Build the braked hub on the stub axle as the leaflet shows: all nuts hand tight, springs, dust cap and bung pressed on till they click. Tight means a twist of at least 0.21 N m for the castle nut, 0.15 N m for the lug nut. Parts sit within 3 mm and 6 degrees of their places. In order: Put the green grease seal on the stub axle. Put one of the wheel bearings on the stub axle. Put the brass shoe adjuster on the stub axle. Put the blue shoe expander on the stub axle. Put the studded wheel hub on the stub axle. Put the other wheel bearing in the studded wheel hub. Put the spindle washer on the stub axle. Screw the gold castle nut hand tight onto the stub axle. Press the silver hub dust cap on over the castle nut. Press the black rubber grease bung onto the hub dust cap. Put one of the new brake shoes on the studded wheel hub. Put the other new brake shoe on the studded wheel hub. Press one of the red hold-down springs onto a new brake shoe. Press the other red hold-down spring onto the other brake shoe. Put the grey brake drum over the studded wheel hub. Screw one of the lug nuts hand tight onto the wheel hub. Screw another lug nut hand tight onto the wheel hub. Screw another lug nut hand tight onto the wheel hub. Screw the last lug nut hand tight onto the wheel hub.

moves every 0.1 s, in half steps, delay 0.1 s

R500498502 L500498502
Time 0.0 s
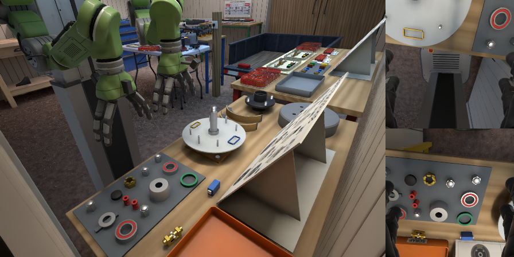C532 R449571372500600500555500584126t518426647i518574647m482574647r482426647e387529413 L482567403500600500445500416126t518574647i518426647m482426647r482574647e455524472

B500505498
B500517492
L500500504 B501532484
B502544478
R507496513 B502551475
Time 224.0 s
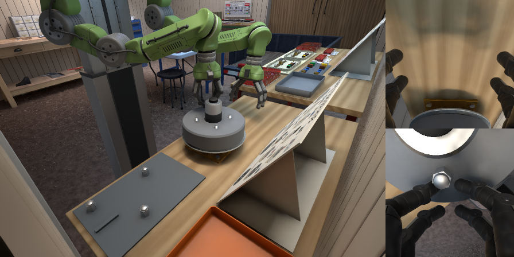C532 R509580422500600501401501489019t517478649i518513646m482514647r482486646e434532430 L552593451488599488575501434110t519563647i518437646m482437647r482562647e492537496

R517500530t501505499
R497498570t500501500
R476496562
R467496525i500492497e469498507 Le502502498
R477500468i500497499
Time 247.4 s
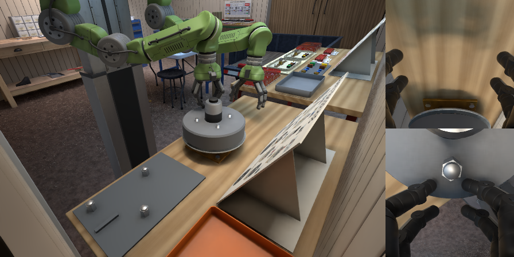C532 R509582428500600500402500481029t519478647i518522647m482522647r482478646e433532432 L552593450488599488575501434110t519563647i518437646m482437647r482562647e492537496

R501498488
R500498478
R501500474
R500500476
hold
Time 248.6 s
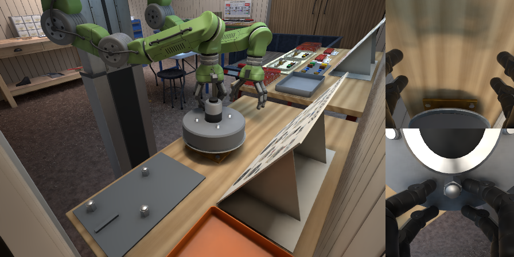C532 R510582422500600500401500485029t519477647i518522647m482522647r482478646e435532430 L552593450488599488575501434110t519563647i518437646m482437647r482562647e492537496

hold
hold
Rt500520497i500485497
Rt500529490i500480492
Rt500527490i500480492
Rt500529484i500480492
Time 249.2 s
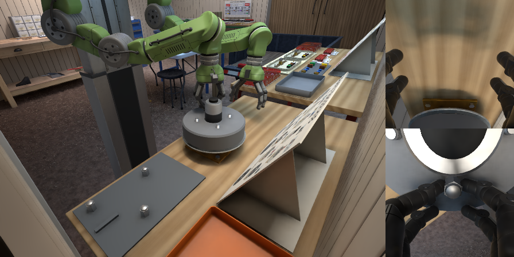C532 R511582422500600500401500485014t519490645i518520646m482522647r482478646e435532430 L552593450488599488575501434110t519563647i518437646m482437647r482562647e492537496

Rt500531480
Ri500478491
Ri500475490
Ri500474490
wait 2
R494498497498518500500
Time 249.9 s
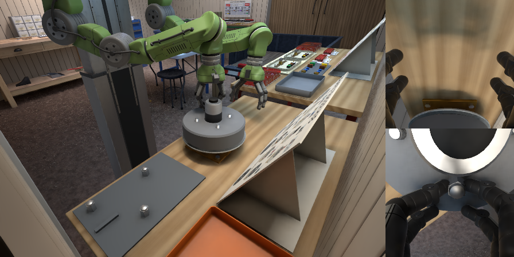C532 R511582423500600501401500484013t519494644i518523647m482522647r482478646e435532430 L552594450488599488575501434110t519563647i518437646m482437647r482562647e492537496

R496498498498532500500
R498498498500540500500
R498498498500538500500
R496498500500526500500
hold
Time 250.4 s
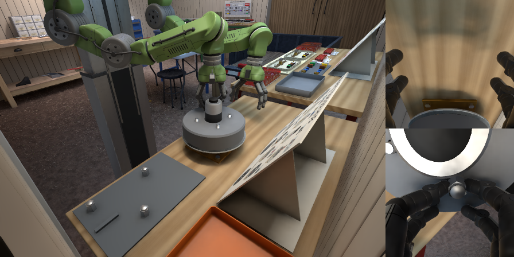C532 R513582422499600500400499508013t518494644i518523647m482522647r482478646e437533430 L552594450488599488575501434110t519563647i518437646m482437647r482562647e492537496

hold
R494496499500518498500
R496496498500534498500
R496498496500540500500
R496498496500538500500
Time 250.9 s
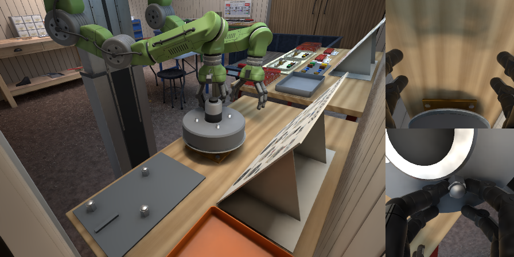C532 R513582422500600500402500522013t517494644i518523647m482522647r482478646e437533430 L552594450488599488575501434110t519563647i518437646m482437647r482562647e492537496

R494498497500526500500
hold
hold
R490498501500494500500t501521487i500479493
R490498503500482500500t501508496i500493498
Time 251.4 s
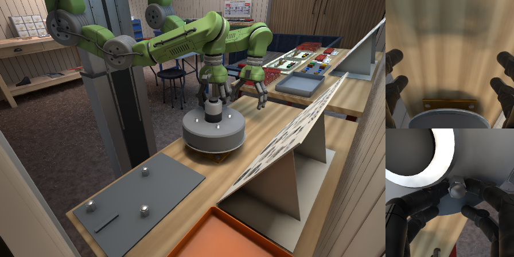C532 R514582421500600500407500537013t517494644i518524647m482522647r482478646e438534430 L552594450488599488575501434110t519563647i518437646m482437647r482562647e492537496

R489498505500476500500t500499500i500501500
R490498503500478500500t500499500i500501500m500502500r500498500
R490496501500486500500t500499500i500502500m500503500r500497500
R494492501t500499499i500503500m500504500r500496500
R496484502t501494499i500506500m500506500r500494500
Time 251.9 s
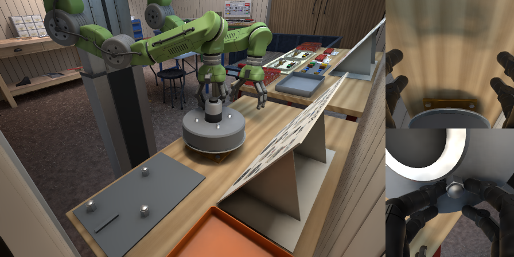C532 R512582422500600500402500521019t516490646i518525647m482524647r482476647e437533430 L552593450488599488575501434110t519563647i518437646m482437647r482562647e492537496

R498474500500502500500t502485500m500506500r500494500
R498454500500510500500t502484501i500502500m500503500r500497500
R496434498500520500500t501490501i500499499m500499500r500501500
R492418483500530500500t500497501i500497500m500497500r500503500
R482414464500538500500t500500501i500496500m500497500r500503500
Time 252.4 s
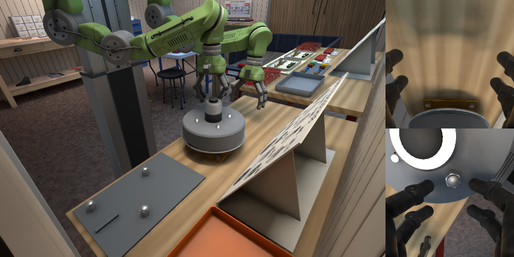C532 R512572422500600500404500527040t518474646i518530647m482529647r482471647e438529430 L552593450488599488575501434110t519563647i518437646m482437647r482562647e492537496

R466436436500540500500
R451466413500540502500e472464477 Le502502498
R440490403500542502500r500501500e464478478 Le502504498
R431502404500542502500
R427518410500540502500
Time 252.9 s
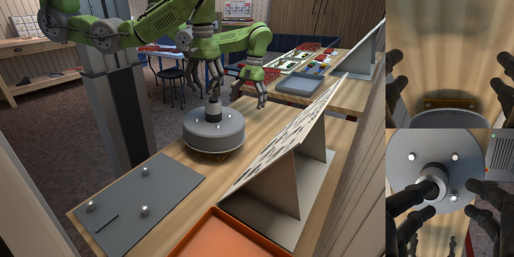C532 R505559407500600500417500555036t518474647i518526647m482526647r482473647e433520425 L552593450488599488575501434110t519563647i518437646m482437647r482562647e492538496

R424528418498540502500
R425548428498540502500
R426562436498540502500
R431576445498542500500
R435582451498542500500
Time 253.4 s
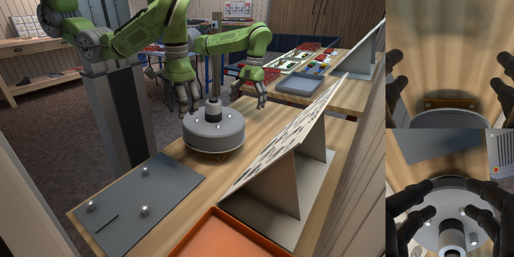C532 R486569384500600501445500583036t518474647i518526647m482526647r482474647e423528423 L552593450488599488575501434110t519563647i518437646m482437647r482562647e492538496

R434586457500540500500
R434584459500540502500
R433582463498540502500
R437574465498536500500
R447560472498530500500
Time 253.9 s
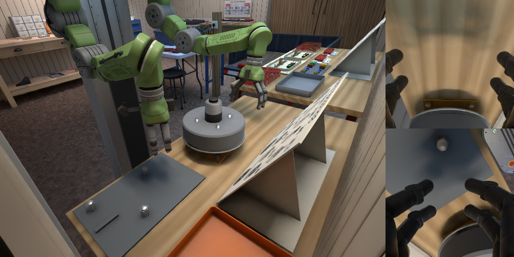C532 R469590372500600501478499598036t518474647i518526647m482526647r482474647e415540425 L552593450488599488575501434110t519563647i518437646m482437647r482562647e492538496

R462542482498522500500
R479520492
hold
hold
hold
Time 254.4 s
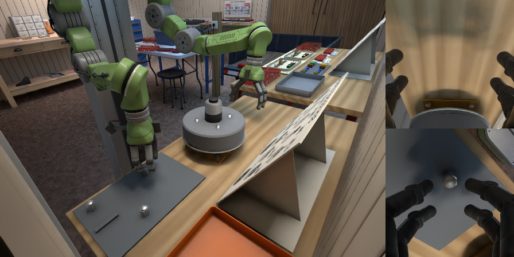C532 R461600367500600500495500600036t518474647i518526647m482526647r482474647e412543426 L552593450488599488575501434110t519563647i518437646m482437647r482562647e492538496

hold
R502506502t500503500i500498500m500497500r500502500e502512496 Le502512498
R504514502500498500500t500505499i500493499m500494499r500506499
R504516502t500502500i500498500m500498500r500502500
R504514500500496500500
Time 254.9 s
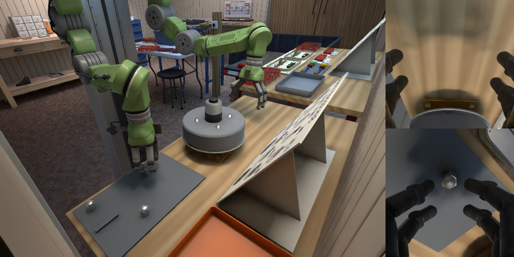C532 R461602368500600500494500600031t518476647i518524647m482524646r482476646e412545426 L552594450488599488575501434110t519563647i518437646m482437647r482562647e492540496

R502522500
R500524502
R498520502
R498512502
R498506500
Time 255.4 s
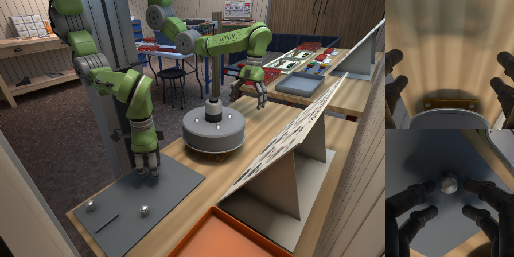C532 R462607368500600500492500600030t518477647i518523647m482523646r482477646e412546426 L552593450488599488575501434110t519563647i518437646m482437647r482562647e492539496

hold
hold
hold
Rt500507500i500495500
Ri500491497
R498500502i500491497
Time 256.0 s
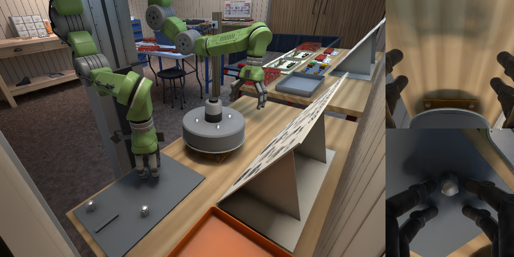C532 R462608367500600500492500600025t518480647i518521647m482523646r482477646e412547426 L552593450488599488575501434110t519563647i518437646m482437647r482562647e492539496

Ri500491497
Ri500491497
Rt500502499
Rt501504498i500491496
Rt501506498i500491496
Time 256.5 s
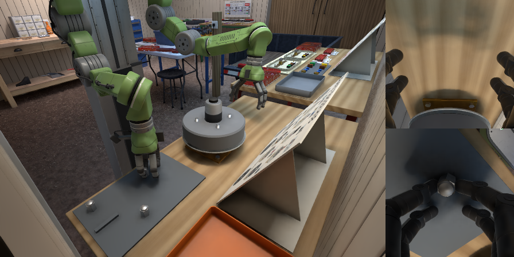C532 R462608368500600500492500600015t518481647i518513644m482523646r482477646e412547426 L552593450488599488575501434110t519563647i518437646m482437647r482562647e492539496

Rt501508497
Rt500510497
hold
hold
R504488502500498500500
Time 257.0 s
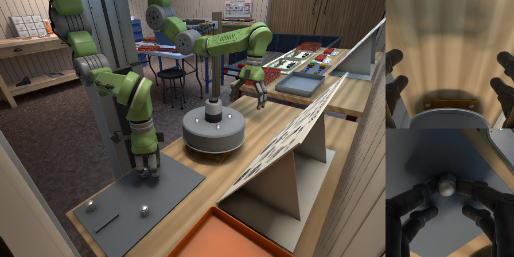C532 R462608367500600500492500600014t519483647i518513644m482523646r482477646e412547426 L552593450488599488575501434110t519563647i518437646m482437647r482562647e492539496

R514476503500496500500
R532458505500490500500
R552444507500484500500
R569432511500480500500
R577426516500478500500
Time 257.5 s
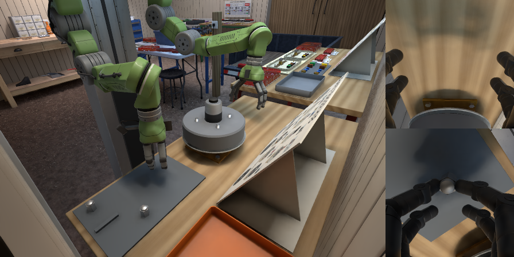C532 R470598369500600500484500599014t519483647i518513644m482523646r482477646e415545424 L552593450488599488575501434110t519563647i518437646m482437647r482562647e492539496

R581424518500478500500
R578424520500478500500
R576422524502478498500
R576420526502478498500
R576422528500478500500
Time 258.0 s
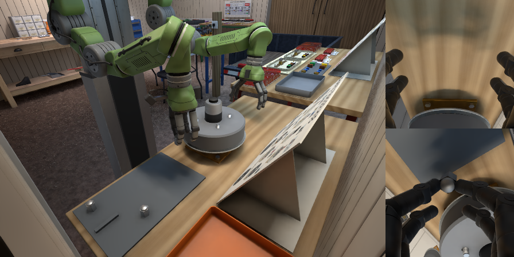C532 R491579374500600500465500593014t519483647i518513644m482523646r482477646e428536418 L552593450488599488575501434110t519563647i518437646m482437647r482562647e492539496

R577426532500478500500
R580436540500478498500
R586446547500478498500
R585462557500478500500
R584474567502478500500
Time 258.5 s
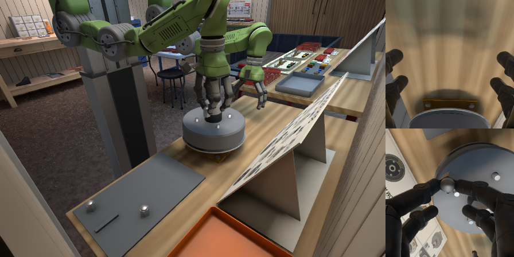C532 R512563384500600500447500585014t519483647i518513644m482523646r482477646e443524415 L552593450488599488575501434110t519563647i518437646m482437647r482562647e492539496

R576488578502478498500
R568496585500478498500
R551510594500478498500
R537522590500478498500
R520548560500480496500
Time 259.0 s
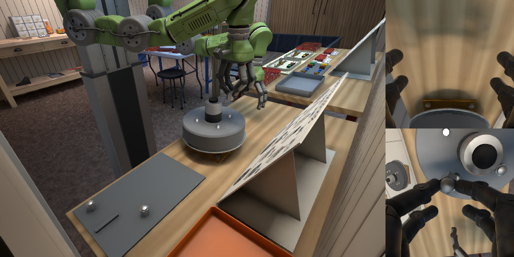C532 R529562406499600500431499572014t519483647i518513644m482523646r482477646e456519421 L552594450488599488575501434110t519563647i518437646m482437647r482562647e492539496

R505568527500482498500
R497564506500486498500
R496544498500492498500
R496522498500496498500
hold
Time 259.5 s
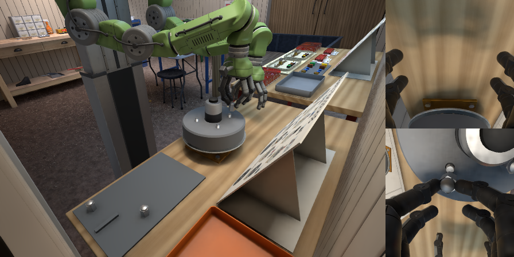C532 R531575412499600500423500563014t519483647i518513644m482524646r482477646e457526425 L552594450488599488575501434110t519563647i518437646m482437647r482562647e492539496

hold
hold
R488500499490494497500
R482500496481490494500
R484502498484492494500
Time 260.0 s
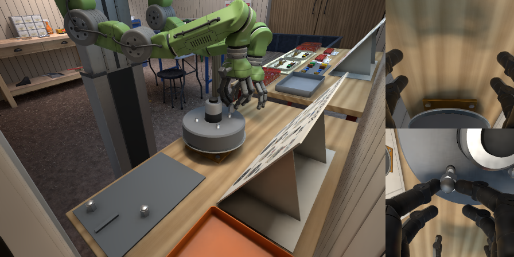C532 R530576411501600495421504561014t519483647i518513644m482524646r482477646e455528425 L552594450488599488575501434110t519563647i518437646m482437647r482562647e492539496

R492504499
R496510500
R498512500
R498510500
R498508500
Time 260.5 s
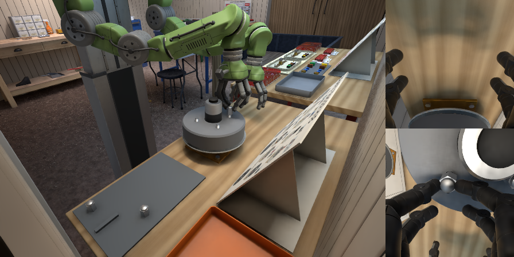C532 R529578411503600491419508559014t519483647i518513644m482524646r482477646e452530427 L552594450488599488575501434110t519563647i518437646m482437647r482562647e492539496

R498504500
R498504502
R498506502t499500500
R498506500500506500500t498500500
R502506496500538500500
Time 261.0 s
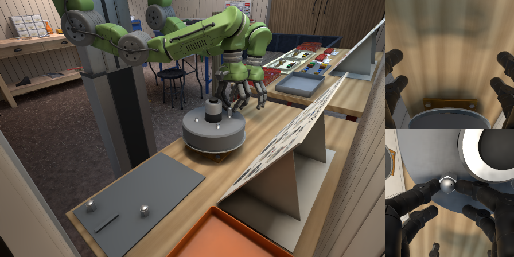C532 R529579411503599491420508559015t519482647i518513643m482524646r482477646e452531427 L552593450488599488575501434110t519563647i518437646m482437647r482562647e492539496

R509504491500574500500t498504499
R511502487500594500500t500506498
R510500485500598500500t501508497
R506500483500598500500
R502500482500598500500
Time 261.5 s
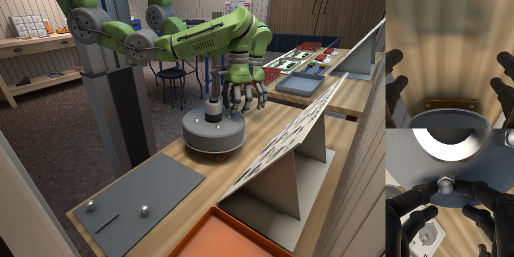C532 R531580409496599490475508597014t517482647i518512643m482524646r482477646e457530426 L552593450488599488575501434110t519563647i518437646m482437647r482562647e492539496

R498500482500598500500t502503499
R496500483500592500500t502504499
R495500489500558500500t502506499
R494500495500522498500t501509498
Rt500511497
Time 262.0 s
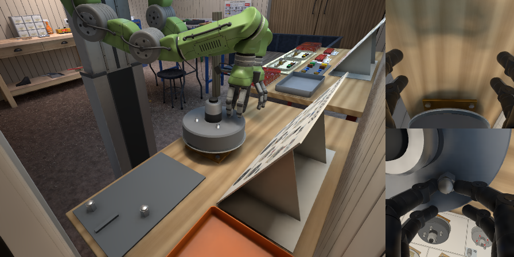C532 R532580405491599495543508590014t520482647i518512643m482524646r482477646e462528423 L552594450488599488575501434110t519563647i518437646m482437647r482562647e492539496

R496500500500500500500t499512496
hold
hold
R499500494505494488500t499502499i500507503m500497500r500502500
R503502486510488481500m500495500r500505500
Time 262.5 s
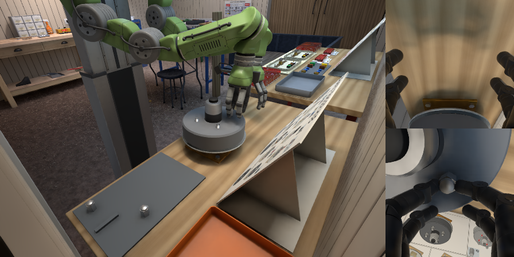C532 R532580405491600496544508590014t519483647i518513643m482523647r482477646e462528422 L552593450488599488575501434110t519563647i518437646m482437647r482562647e492539496

R513502487508476483500
R522500498503462492500i500502501m500495500r500505500
R520498518500442498500m500495500r500505500
R512498535500428500500m500495500r500505500
R502496540500432498500t500514494i500480492m500481492r500519492
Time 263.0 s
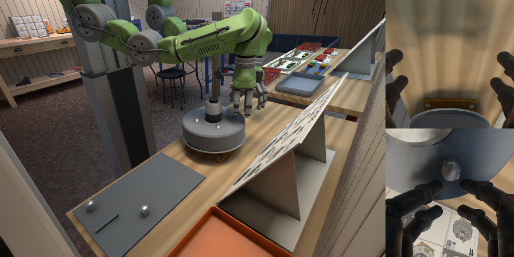C532 R536581405500600500511500599019t518485646i518520646m482516647r482483646e461530421 L552594450488599488575501434110t519563647i518437646m482437647r482562647e492539496

R487498533500446498500t500501500i500498500m500498500r500502500
R455496511500470500500i500498501
R429498491
R443502470
R471506469502502502500
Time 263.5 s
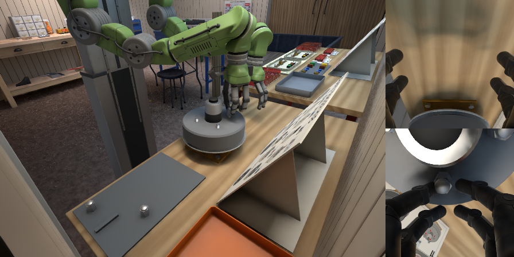C532 R529580409501600500478501598020t516479648i518514646m482513646r482487646e455532424 L553594450488599488575501434110t519563647i518437646m482437647r482562647e492539496

R528496481t502506498m500501500
R564500505t501502499
R554498526t500501500
R519498532i500492498
R462500518
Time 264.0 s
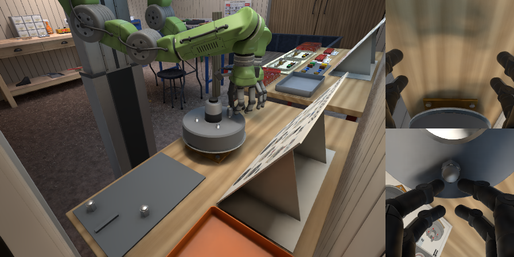C532 R535580408500600500479500598014t519487646i518517647m482514646r482487646e461529422 L551593450489599488575501434110t519563647i518437646m482437647r482562647e492539496

R428498497t500499500i500499500
R438498474
R473502471t502508498
R532498483t501505499
R568500505t500501500
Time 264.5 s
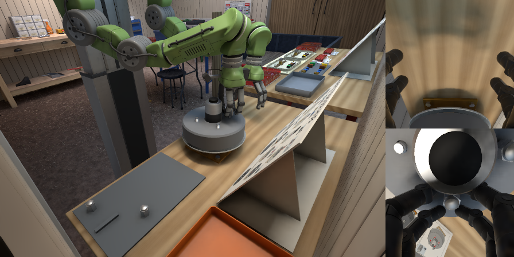C532 R527580406501600500479500598013t518485647i518514646m482514646r482487646e452534423 L551593450489599488575501434110t519563647i518437646m482437647r482562647e492539496

R556500526
R519498532i500492498
R460500518i500497499
R426496496
R438498474e458512494 Le502502498
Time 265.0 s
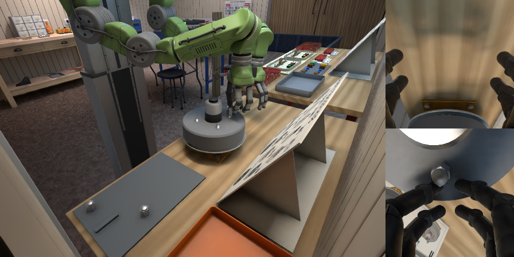C532 R533580410501600499479501598017t517481648i518514646m482514646r482487646e458531424 L553594450488599488575501434110t519563647i518437646m482437647r482562647e492539496

R475502471t502509497
R534498481
R568502505t500501500
R556500524
R517498532i500492498
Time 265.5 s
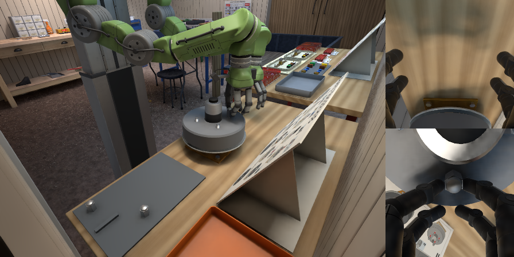C532 R535580407500600500479500598016t519487646i518519648m482514646r482487646e459530422 L551593450489599488575501434110t519563647i518437646m482437647r482562647e492540496

R460498520i500497499
R426494496i500499500
R438498474
R473504471
R534498483t501504498
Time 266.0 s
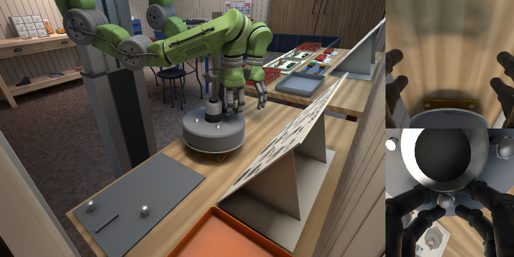C532 R527581408501600500479500598015t518483648i518514646m482514646r482487646e452533424 L552593450488599488575501434110t519563647i518437646m482437647r482562647e492540496

R570500505t500501499
R556500524
R515498532i500492498
R458500518i500497499
R426496496
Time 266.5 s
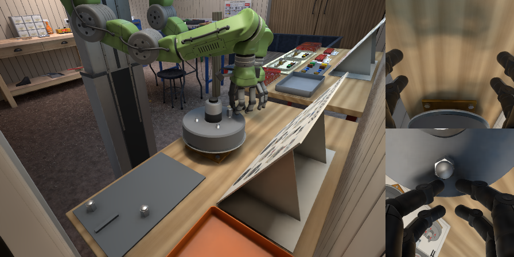C532 R535581410500600500479500598011t518487646i518514647m482514646r482487646e460529423 L553594450488599488575501434110t519563647i518437646m482437647r482562647e492540496

R438498476t501500500
R475502471t502508498i500501500
R534498481
R570500505t500501500
R556500526
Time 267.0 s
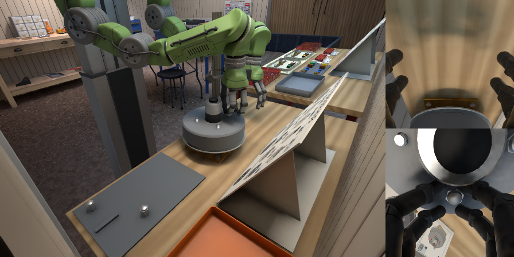C532 R530581406500600501479499598017t519486646i518520648m482514646r482487646e455532422 L551593450489599488575501434110t519563647i518437646m482437647r482562647e492540496

R515498532i500492498
R458500518i500497499
R426496496i500499500
R438498476
R475502471t502508497
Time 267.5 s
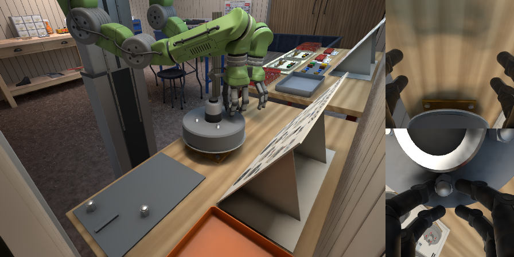C532 R528581409501600500479501598019t518480648i518514646m482514646r482487646e454532424 L552594450488599488575501434110t519563647i518437646m482437647r482562647e492540496

R534498481t501505498
R570500505t500501500
R556500524
R523498532i500492498
R493500525i500497499
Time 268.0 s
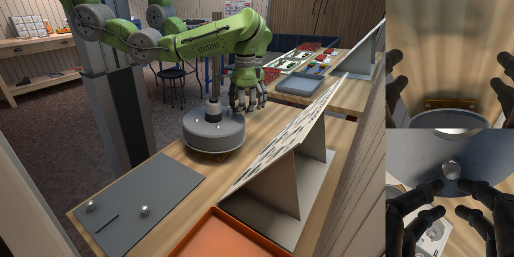C532 R536581409500600500479500598013t519486646i518516647m482514646r482487646e461529422 L552594450488599488575501434110t519563647i518437646m482437647r482562647e492540496

hold
hold
hold
hold
hold
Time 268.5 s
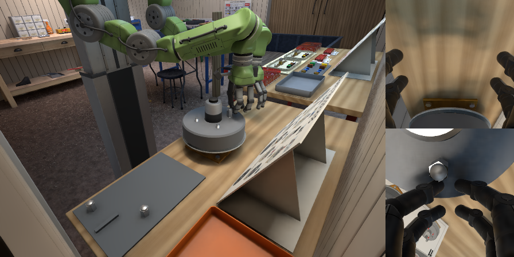C532 R535581411500600500479500598011t519486647i518514646m482514646r482487646e460530424 L551593450489599488575501434110t519563647i518437646m482437647r482562647e492540496

R500500500
R500500500
hold
hold
hold
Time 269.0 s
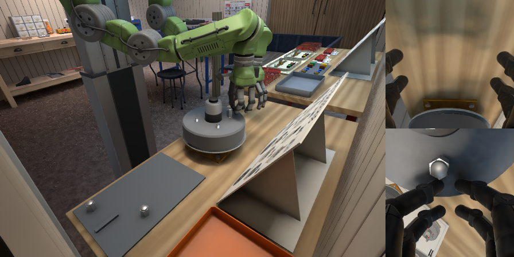C532 R536581411500600500479500598011t519486647i518514646m482514646r482487646e460530424 L552593450488599488575501434110t519563647i518437646m482437647r482562647e492540496

hold
R461496492500502500500
R429494483500504500500
R439498472
R475502471502502502500
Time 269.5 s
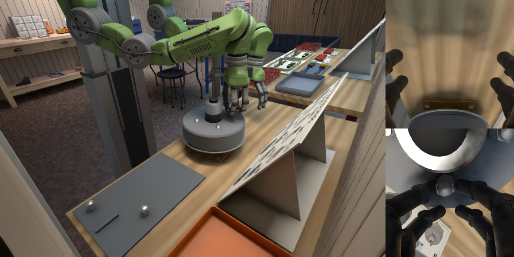C532 R529581408501600500481500598017t518481648i518514646m482514646r482487646e455532424 L552594450488599488575501434110t519563647i518437646m482437647r482562647e492540496

R532498483
R566500505
R556498524
R517498530i500491498
R460500518i500497499
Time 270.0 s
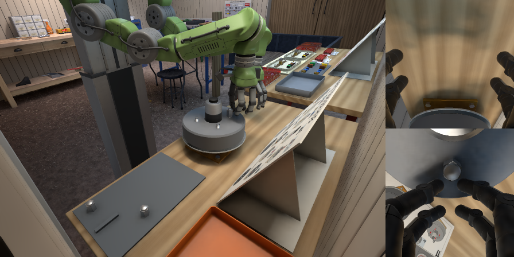C532 R536581408499600500481500598013t518486647i518515647m482514646r482487646e461529422 L552594450488599488575501434110t519563647i518437646m482437647r482562647e492540496

R426496496
R440498476
R477500471t501507498
R536498482
R568502505
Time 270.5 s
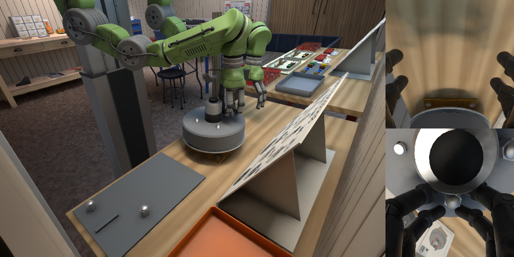C532 R527580405501600500481500598012t518486647i518514646m482514646r482487646e453533422 L551593450489599488575500434110t519563647i518437646m482437647r482562647e492540496

R556498524t500499500
R517498530t500499500i500491498
R460500518
R426496498i500499500
R438496476t500501500
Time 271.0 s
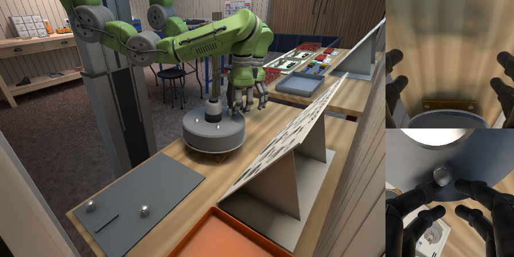C532 R532581409500600500481500598016t517481648i518513646m482514646r482487646e458531424 L553594450488599488575501434110t519563647i518437646m482437647r482562647e492540496

R477502471
R536498482
R570502503
R556498524
R517498532i500491497
